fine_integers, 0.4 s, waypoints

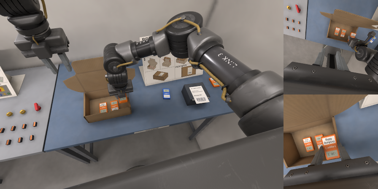R 533 -16 938, 20 0 -98, -1 -100 0, 43. L 498 161 1213, 0 0 -100, 1 -100 0, 34. Base. Head -14 55. Camera 120 -18 1531, 55 -14 -82, -24 -97 0
53323,-1551,93816,31231,-199,3153,4318,49815,16051,121279,-31393,-82,-27,3448,0,0,0,-2460,9671

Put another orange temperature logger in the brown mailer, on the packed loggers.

54301,4152,86289,31252,-189,3258,3730,49826,16075,121298,-31399,-84,-30,3448,-1,0,3,-2467,9672
